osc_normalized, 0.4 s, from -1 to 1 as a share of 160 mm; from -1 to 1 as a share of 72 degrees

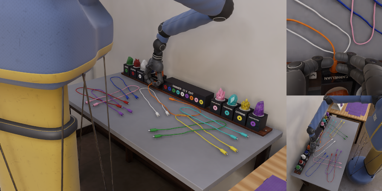R 796 -144 41, 10 17 -98, 45 87 20, 3, tips 0 -13 158, 15 10 160, -15 15 160. Base. Camera -837 -649 723, 86 30 -41, 34 -94 2

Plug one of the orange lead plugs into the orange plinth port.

[0.012, -0.012, 0.000, 0.000, 0.000, 0.000, 1.00, 0.000, 0.000, 0.000, 0.000, 0.000, 0.000, 0.000, 0.000, 0.000, 0.000, 0.000, 0.000]
